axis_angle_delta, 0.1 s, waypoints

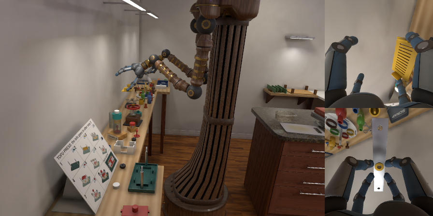R 535 -455 1256, 69 -33 -64, 72 36 59, 44, tips 0 -32 178, 33 2 178, 2 32 177, -31 -2 177. L 652 10 1261, 81 3 -58, -39 -72 -57, 178, tips 0 107 179, 91 0 183, 0 -91 183, -107 -5 179. Base. Camera 297 1808 1659, 2 -94 -33, -100 -4 4

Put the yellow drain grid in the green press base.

right position: 0.0 0.0 0.1; rotation: -0.13 0.62 0.77 0.6; gripper: 2.9; thumb: 0.2 1.3 -0.6; index: -1.8 -1.3 -0.9; middle: -1.3 -1.5 -0.7; ring: 1.4 1.2 -0.7
left position: -1.1 2.8 0.2; rotation: -0.65 -0.52 0.56 0.7; gripper: 16.3; thumb: 0.0 -1.0 0.3; index: 0.0 0.0 0.0; middle: 0.0 -0.1 0.0; ring: 1.5 1.1 0.4
base: 0.0 0.0 0.0
